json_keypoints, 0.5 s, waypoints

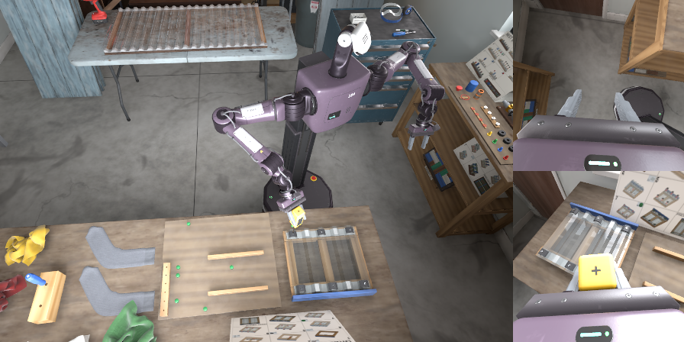R 442 -381 221, 66 9 -75, 13 -99 0, 42. L 355 387 204, 36 -12 -93, -34 -94 -1, 62. Base. Camera 868 -822 1404, -51 27 -82, 45 89 2
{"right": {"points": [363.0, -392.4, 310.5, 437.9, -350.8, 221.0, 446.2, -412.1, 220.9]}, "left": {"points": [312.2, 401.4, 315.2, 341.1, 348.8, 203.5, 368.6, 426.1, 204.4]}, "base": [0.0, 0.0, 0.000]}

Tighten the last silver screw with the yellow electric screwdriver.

{"right": {"points": [363.0, -392.7, 303.4, 438.5, -355.4, 214.0, 445.5, -407.2, 213.6]}, "left": {"points": [312.7, 401.0, 315.3, 341.5, 348.5, 203.5, 369.0, 425.8, 204.4]}, "base": [0.0, 0.1, 0.000]}
